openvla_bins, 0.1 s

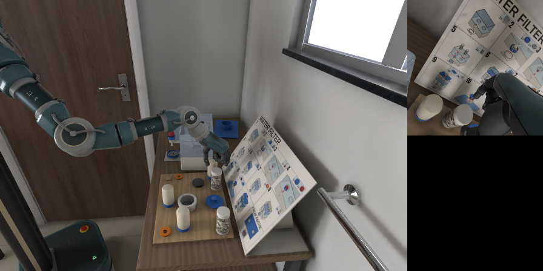R 50 103 849, 0 87 48, 100 0 1, 34, tips 15 13 124, 15 81 126, 6 44 74, -10 40 66, -21 40 59. Base. Camera 628, 0 -87 -49

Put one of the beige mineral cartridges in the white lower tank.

128 130 129 128 128 128 90 128 128 128 128 128 128 128 128 128 128 128 128 128 128 128 128 128 128
